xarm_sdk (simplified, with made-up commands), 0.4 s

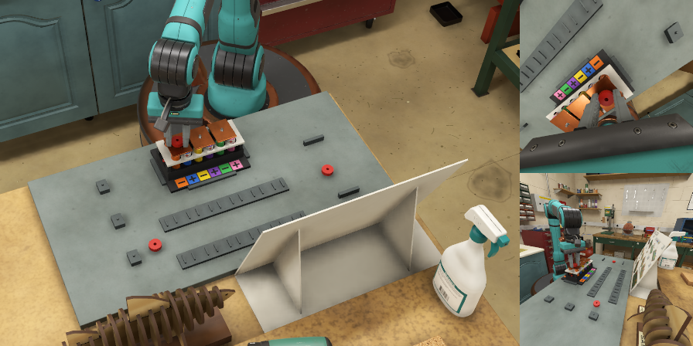R 613 -283 107, 0 0 -100, -28 -96 0, 25. Base. Camera 1774 -478 1411, -61 20 -77, 26 96 5
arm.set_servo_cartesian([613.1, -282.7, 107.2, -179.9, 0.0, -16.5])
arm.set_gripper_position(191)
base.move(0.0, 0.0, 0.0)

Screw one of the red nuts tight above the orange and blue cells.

arm.set_servo_cartesian([613.0, -282.4, 107.7, -180.2, 0.2, 28.9])
arm.set_gripper_position(307)
base.move(-0.1, 0.0, 0.0)
